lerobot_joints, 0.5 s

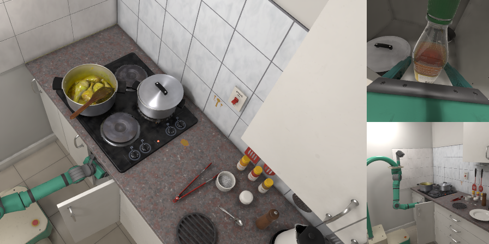R joints 133 28 -124 105 41 -35 -22, 560 -199 640, 82 8 -57, 10 -100 0, 111. Camera 113 -887 2394, 45 31 -84, 74 -65 16
{"j1.pos": 133.2, "j2.pos": 28.1, "j3.pos": -123.6, "j4.pos": 104.5, "j5.pos": 41.0, "j6.pos": -35.0, "j7.pos": -22.1, "grip.pos": 86}

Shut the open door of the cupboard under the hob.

{"j1.pos": 143.2, "j2.pos": 40.3, "j3.pos": -134.8, "j4.pos": 112.3, "j5.pos": 44.6, "j6.pos": -28.7, "j7.pos": -20.9, "grip.pos": 80}
